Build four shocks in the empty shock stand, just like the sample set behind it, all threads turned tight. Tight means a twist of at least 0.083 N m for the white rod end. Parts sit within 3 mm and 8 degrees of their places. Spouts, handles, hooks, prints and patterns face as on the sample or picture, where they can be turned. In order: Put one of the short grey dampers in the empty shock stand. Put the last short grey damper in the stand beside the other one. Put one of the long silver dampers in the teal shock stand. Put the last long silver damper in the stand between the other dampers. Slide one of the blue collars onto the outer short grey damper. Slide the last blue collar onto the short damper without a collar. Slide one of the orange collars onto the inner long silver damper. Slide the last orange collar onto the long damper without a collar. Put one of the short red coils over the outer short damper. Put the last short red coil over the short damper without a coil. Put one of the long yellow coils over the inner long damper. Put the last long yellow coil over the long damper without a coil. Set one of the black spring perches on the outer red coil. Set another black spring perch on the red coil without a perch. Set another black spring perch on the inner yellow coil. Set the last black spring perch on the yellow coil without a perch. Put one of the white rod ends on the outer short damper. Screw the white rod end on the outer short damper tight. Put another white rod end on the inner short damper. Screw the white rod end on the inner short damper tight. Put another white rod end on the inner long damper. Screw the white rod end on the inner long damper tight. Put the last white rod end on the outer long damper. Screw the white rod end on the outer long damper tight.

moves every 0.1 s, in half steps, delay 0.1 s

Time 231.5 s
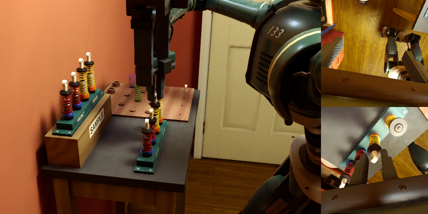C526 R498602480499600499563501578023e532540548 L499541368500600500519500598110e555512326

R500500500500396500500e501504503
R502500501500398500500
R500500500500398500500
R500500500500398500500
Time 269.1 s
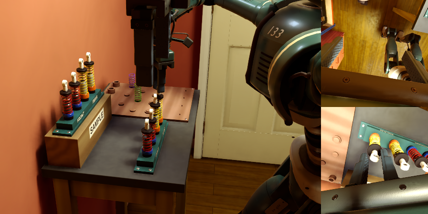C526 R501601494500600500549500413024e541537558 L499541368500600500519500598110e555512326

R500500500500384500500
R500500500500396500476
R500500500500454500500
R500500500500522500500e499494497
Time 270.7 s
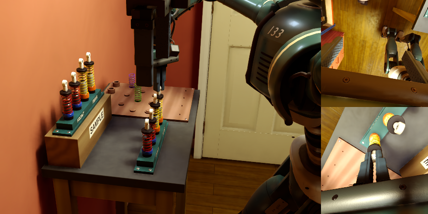C526 R501601495499600498418499443007e542534557 L499541368500600500519500598110e555512326

R500500500502616501500
R499500502499608502500
R499500502499570502500
R499500502500528500500
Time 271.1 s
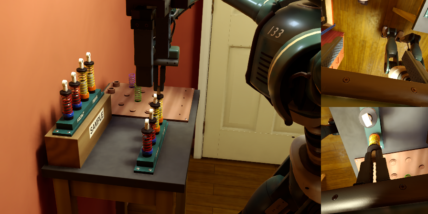C526 R501602494499600499401499517007e543531556 L499541368500600500519500598110e555512326

R498500499502506501500
hold
hold
R499500502502476501517
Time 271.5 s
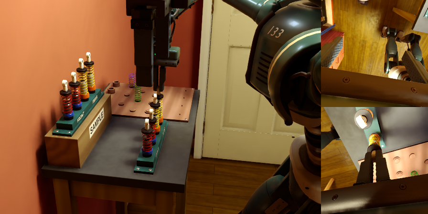C526 R501602494499600499403499523007e542531556 L499541368500600500519500598110e555512326

R499500502502448501500
R500500500500418500500e501504503
R501500498500396500500
R500500500502386501500
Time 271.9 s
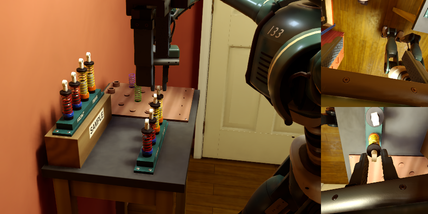C526 R500601494499600499402498480024e542531557 L499541368500600500519500598110e555512326

R502500501502384501500
R500500500500384500500
R500502500502384501500e499508502
R500500500502382501500
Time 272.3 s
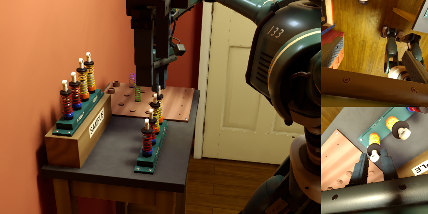C526 R500602495499600499449498414024e542534558 L499541368500600500519500598110e555512326

R501500498502382501500
R500500500501384498500
R500500500501384498500e499508502
R500500500500384500500
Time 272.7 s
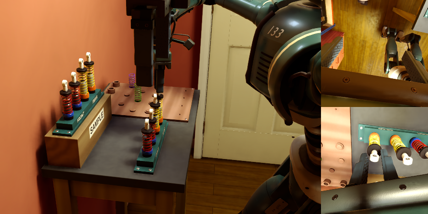C526 R500601495499600499530499404024e542537558 L499541368500600500519500598110e555512326

R500500500502384501500
R500500500502382501500e499508502
R500500500500396500476
R500500500500454500500
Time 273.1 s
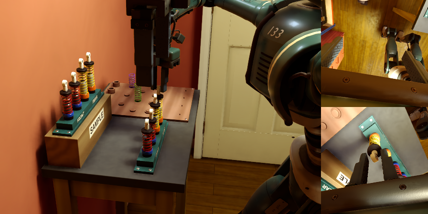C526 R500602494499600499590501457024e542538558 L499541368500600500519500598110e555512326

R500500500500522500500
R500500500500576500500
R500500500498602499500e501488498
R500500500498614499500
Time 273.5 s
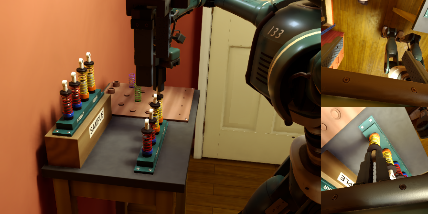C526 R501602495499600499579500439007e542539558 L499541368500600500519500598110e555512326

R500500500500616500500
R500500500500616500500
R500500500499616502500e502486496
R500500500499616502500
